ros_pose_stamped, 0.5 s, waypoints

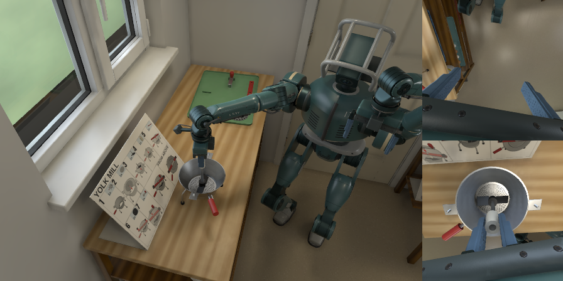R 588 -308 201, -1 -1 -100, -86 -50 1, 22. L 386 157 401, 0 0 -100, 0 100 0, 110. Base. Camera 1208 167 1054, -59 -41 -69, -57 82 0
right_pose: {position: {x: 0.5876, y: -0.3081, z: 0.2006}, orientation: {x: 0.867, y: -0.499, z: 0.000, w: 0.007}}
right_gripper: {position: 0.0225}
left_pose: {position: {x: 0.3859, y: 0.1570, z: 0.4008}, orientation: {x: 0.000, y: 1.000, z: 0.000, w: 0.001}}
left_gripper: {position: 0.1100}
base: {forward: 0.0000, left: 0.0000, turn_left: 0.000}

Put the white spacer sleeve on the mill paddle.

right_pose: {position: {x: 0.5868, y: -0.3091, z: 0.1680}, orientation: {x: 0.866, y: -0.499, z: 0.001, w: 0.007}}
right_gripper: {position: 0.0021}
left_pose: {position: {x: 0.3859, y: 0.1570, z: 0.4007}, orientation: {x: 0.000, y: 1.000, z: 0.000, w: 0.001}}
base: {forward: 0.0000, left: 0.0001, turn_left: 0.000}
